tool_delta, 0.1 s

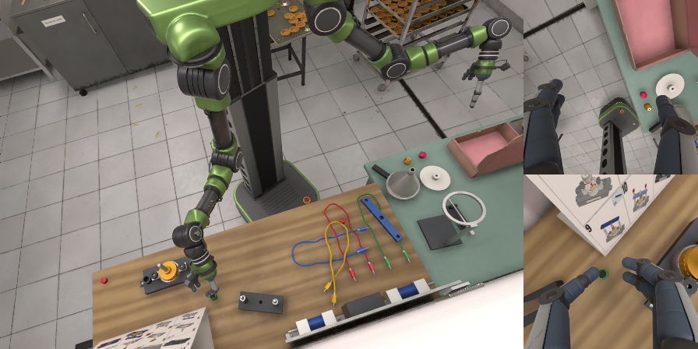R -321 1091 171, -26 86 -44, -88 -1 48, 32, tips 0 -25 145, 12 24 146, -12 24 146. L 745 979 898, 5 100 -1, -18 0 -98, 126, tips 0 75 145, 12 -74 147, -12 -74 147. Base. Camera 2047, -9 87 49, 99 10 0

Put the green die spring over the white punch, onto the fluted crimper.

R479479527506511493500t500500500i500500500m500500500 L500500500500500500500 B500500500
